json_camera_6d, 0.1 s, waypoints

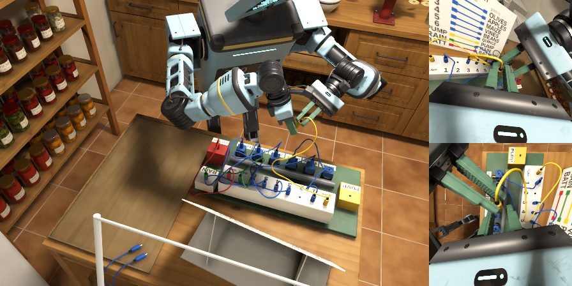R 244 -50 1085, 43 63 64, -5 73 -68, 28. L 269 -70 1065, -72 69 -8, -69 -70 17, 13. Base. Camera 1023, 1 -68 -73
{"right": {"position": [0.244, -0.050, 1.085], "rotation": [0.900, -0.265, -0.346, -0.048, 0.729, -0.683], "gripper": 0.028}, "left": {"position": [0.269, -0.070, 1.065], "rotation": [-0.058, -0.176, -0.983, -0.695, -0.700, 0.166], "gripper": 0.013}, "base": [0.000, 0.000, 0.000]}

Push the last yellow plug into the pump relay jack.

{"right": {"position": [0.243, -0.051, 1.084], "rotation": [0.899, -0.267, -0.348, -0.049, 0.729, -0.683], "gripper": 0.028}, "left": {"position": [0.268, -0.071, 1.065], "rotation": [-0.052, -0.179, -0.982, -0.695, -0.700, 0.165], "gripper": 0.000}, "base": [0.001, 0.001, 0.009]}
